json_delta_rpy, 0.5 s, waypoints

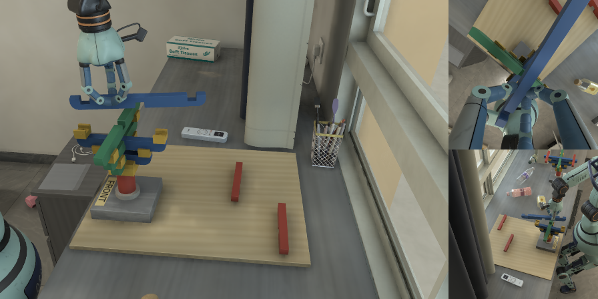R 250 96 1096, 8 2 -100, -14 -99 -3, 10, tips 0 -19 145, 5 9 141, -5 9 141. Base. Camera 253 -696 1466, 25 80 -54, 96 -28 3

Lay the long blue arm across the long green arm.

{"arm": {"position": {"x": -45.0, "y": 21.7, "z": -9.1}, "rotation": {"roll": 0.4, "pitch": 0.1, "yaw": -12.4}, "grip": 0.13, "thumb": {"thumb_x": 0.0, "thumb_y": 30.3, "thumb_z": -18.8}, "index": {"index_x": -23.4, "index_y": -19.3, "index_z": -22.7}, "middle": {"middle_x": 22.7, "middle_y": -19.3, "middle_z": -21.5}}}
